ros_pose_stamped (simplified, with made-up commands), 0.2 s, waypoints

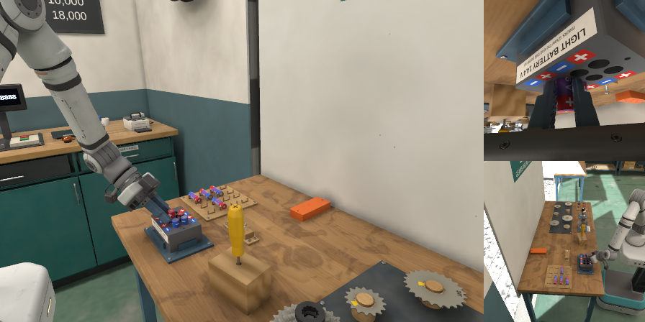R 425 283 76, 58 -41 -71, 58 81 0, 17. Camera 319 -433 446, 39 87 -31, 91 -42 -3
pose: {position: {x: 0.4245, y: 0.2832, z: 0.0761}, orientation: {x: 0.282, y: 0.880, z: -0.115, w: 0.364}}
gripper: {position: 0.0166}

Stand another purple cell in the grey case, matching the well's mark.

pose: {position: {x: 0.4246, y: 0.2833, z: 0.0760}, orientation: {x: 0.282, y: 0.880, z: -0.115, w: 0.364}}
gripper: {position: 0.0316}
